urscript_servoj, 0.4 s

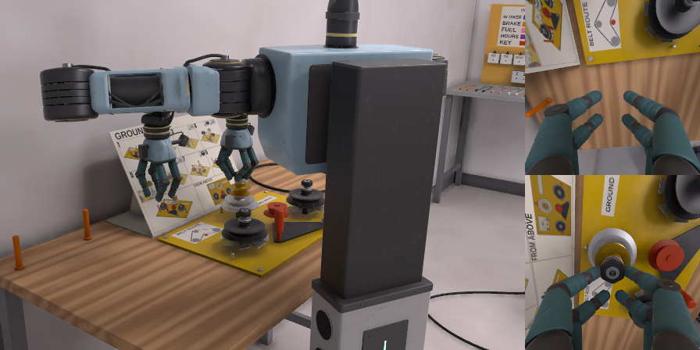R joints 85 4 -99 76 87 -80 -147, 462 51 143, 0 0 -100, -77 -63 0, 26, tips 18 -21 131, 19 21 131, -19 11 128, -19 -11 128. L joints 90 85 -103 133 -99 80 -108, 341 301 166, 0 0 -100, -92 -39 0, 28, tips 19 22 131, 19 -22 131, -19 -22 131, -19 21 131. Torso joints 781. Base. Camera -892 616 608, 86 -41 -30, -42 -91 2
servoj([1.4773, 0.0723, -1.7229, 1.3266, 1.5207, -1.3909, -2.5629]) # right
rq_move(195) # right
set_thumb([0.018, -0.021, 0.131]) # right
set_index([0.019, 0.021, 0.131]) # right
set_middle([-0.019, 0.011, 0.128]) # right
set_ring([-0.019, -0.011, 0.128]) # right
servoj([1.5684, 1.4830, -1.7991, 2.3255, -1.7300, 1.4041, -1.8871]) # left
rq_move(192) # left
set_thumb([0.019, 0.022, 0.131]) # left
set_index([0.019, -0.022, 0.131]) # left
set_middle([-0.019, -0.022, 0.131]) # left
set_ring([-0.019, 0.021, 0.131]) # left
set_torso([0.781])
set_base([0.000, 0.000, 0.0000])

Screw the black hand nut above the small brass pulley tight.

servoj([1.4676, 0.0592, -1.7106, 1.2934, 1.5154, -1.3986, -2.2918]) # right
rq_move(233) # right
set_thumb([0.019, -0.004, 0.125]) # right
set_index([0.019, -0.003, 0.121]) # right
set_middle([-0.019, -0.003, 0.122]) # right
set_ring([-0.019, 0.002, 0.122]) # right
servoj([1.5690, 1.4813, -1.7987, 2.3268, -1.7303, 1.4051, -1.8842]) # left
rq_move(191) # left
set_index([0.019, -0.022, 0.132]) # left
set_ring([-0.019, 0.022, 0.131]) # left
set_base([0.000, 0.000, 0.0002])
